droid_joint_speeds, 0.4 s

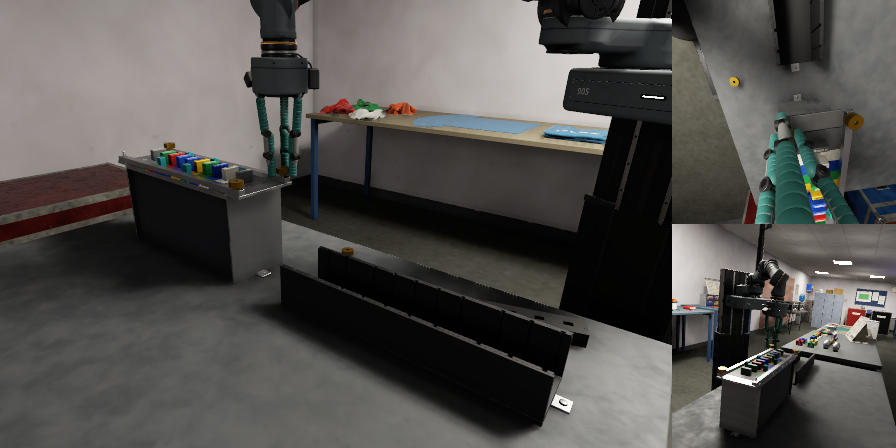R joints 8 12 71 42 -23 80 160, 693 -199 210, -1 0 -100, 40 92 0, 30. Torso joints 886. Base. Camera 893 591 408, -34 -87 -36, -93 36 2

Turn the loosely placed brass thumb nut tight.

[0.21, -0.27, -0.05, 0.11, 0.03, -0.08, -1.66, 0.77, 0.000, 0.000, 0.000, 0.000]
